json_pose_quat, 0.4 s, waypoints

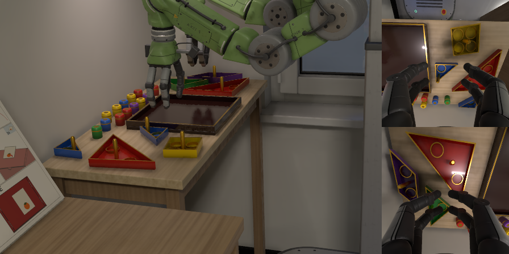R 490 -282 837, 1 0 -100, -10 99 0, 12, tips 18 -15 145, 18 13 144, -18 13 144, -18 -13 144. L 422 152 860, 4 0 -100, 0 100 0, 69, tips 18 43 147, 18 -42 147, -18 -43 147, -18 42 147. Base. Camera -202 1566 1340, 35 -87 -34, -94 -35 -6
{"right": {"position": [0.490, -0.282, 0.837], "rotation": [0.003, -0.050, 0.999, 0.001], "gripper": 0.012, "thumb": [0.018, -0.015, 0.145], "index": [0.018, 0.013, 0.144], "middle": [-0.018, 0.013, 0.144], "ring": [-0.018, -0.013, 0.144]}, "left": {"position": [0.422, 0.152, 0.860], "rotation": [0.018, -0.002, 1.000, -0.002], "gripper": 0.069, "thumb": [0.018, 0.043, 0.147], "index": [0.018, -0.042, 0.147], "middle": [-0.018, -0.043, 0.147], "ring": [-0.018, 0.042, 0.147]}, "base": [0.000, 0.000, 0.000]}

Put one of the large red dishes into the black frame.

{"right": {"position": [0.434, -0.270, 0.818], "rotation": [0.002, -0.084, 0.996, 0.001], "gripper": 0.023, "thumb": [0.018, -0.020, 0.147], "index": [0.018, 0.020, 0.147], "middle": [-0.018, 0.020, 0.147], "ring": [-0.018, -0.020, 0.147]}, "left": {"position": [0.421, 0.152, 0.860], "gripper": 0.070, "index": [0.018, -0.043, 0.147], "ring": [-0.018, 0.043, 0.147]}}
